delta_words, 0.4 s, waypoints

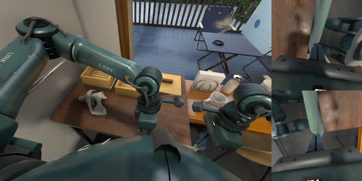R 223 402 109, -21 96 -19, 21 24 95, 3. L 53 395 148, 9 96 -26, -23 -23 -94, 2. Base. Head 11 49. Camera 535, 0 75 66, 100 0 0

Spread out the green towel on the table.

R right 19 down 44 away 86 tipaway 10 tipright 2 open 2 L right 22 down 47 away 88 tipaway 10 tipright 2 close 2 B500500500 E501500
